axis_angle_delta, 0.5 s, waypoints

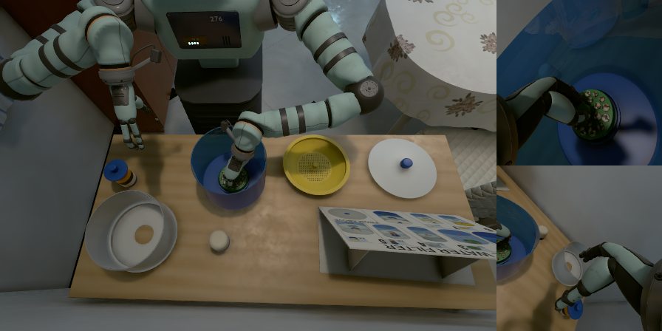R 415 -131 284, 0 0 -100, 100 0 0, 81, tips 13 -10 103, 18 89 104, 3 90 105. L 441 63 52, -18 -6 -98, -91 39 15, 11, tips 12 -28 105, 18 -51 105, 4 -52 105. Base. Camera 734 145 783, -41 -4 -91, -2 100 -4

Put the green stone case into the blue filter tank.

right position: 0.0 0.0 0.0
left position: 0.0 -0.1 0.0; gripper: 1.9; thumb: 0.0 0.4 0.0; index: 0.0 -0.5 0.1; middle: 0.0 -0.4 0.0
